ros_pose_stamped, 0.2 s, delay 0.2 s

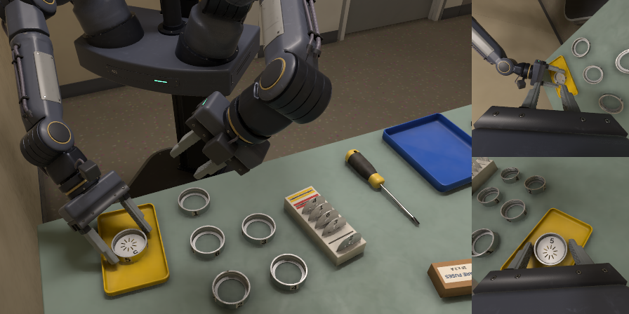R 640 229 841, 18 68 -71, 97 -26 0, 72. L 583 340 1026, 0 -68 -73, 0 73 -68, 40. Camera 1033 582 1491, -69 -26 -67, -34 94 -1
right_pose: {position: {x: 0.6399, y: 0.2293, z: 0.8414}, orientation: {x: -0.734, y: -0.562, z: -0.303, w: 0.232}}
right_gripper: {position: 0.0722}
left_pose: {position: {x: 0.5831, y: 0.3402, z: 1.0258}, orientation: {x: -0.001, y: 0.931, z: -0.365, w: 0.002}}
left_gripper: {position: 0.0400}

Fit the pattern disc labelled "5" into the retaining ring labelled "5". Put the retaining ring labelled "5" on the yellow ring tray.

right_pose: {position: {x: 0.6395, y: 0.2271, z: 0.8452}, orientation: {x: -0.734, y: -0.562, z: -0.303, w: 0.232}}
right_gripper: {position: 0.0776}
left_pose: {position: {x: 0.5829, y: 0.3402, z: 1.0255}, orientation: {x: -0.001, y: 0.931, z: -0.365, w: 0.002}}
